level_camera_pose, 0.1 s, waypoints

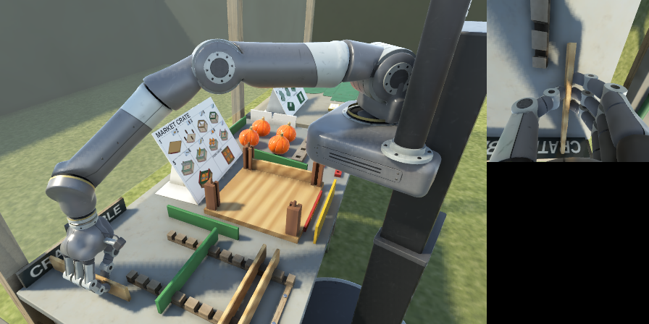R -381 628 501, -3 100 -7, -36 -8 -93, 4, tips 0 -14 175, 30 14 178, 0 13 177, -30 12 178. Base. Camera 677, -1 51 86, 100 2 0
R405657375497600493464492407004t500500500i500500500m500500500r500500500 B500500500

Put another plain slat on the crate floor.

R405645375497600493463493407000t500527485i500487494m500487494r500485494
